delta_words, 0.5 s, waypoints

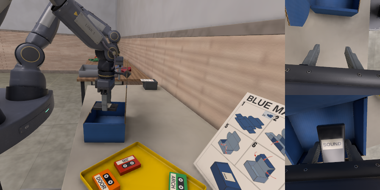R -139 269 635, 0 100 -1, -3 -1 -100, 56. L -158 205 894, 1 98 -21, -100 -1 -8, 58. Base. Camera 397, 2 32 95, 100 -6 0

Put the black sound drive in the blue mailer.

R left 3 down 8 away 74 tipaway 1 ccw 6 close 4 L right 0 B500500500
